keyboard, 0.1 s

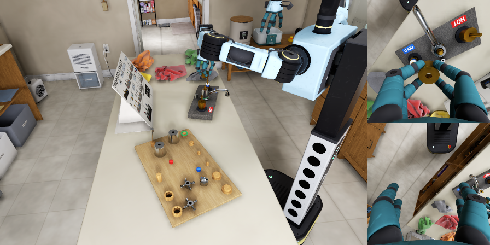R 451 399 1337, 0 100 0, -70 0 -71, 112, tips 19 -66 131, 19 66 131, -19 66 131, -19 -66 131. L 96 592 1224, 0 100 -1, -65 -1 -76, 15, tips 19 16 130, 19 -15 131, -19 -16 130, -19 17 131. Base. Camera 767, -2 61 80, 100 4 0

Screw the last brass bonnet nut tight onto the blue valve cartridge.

L> d3 f9 w8 x15
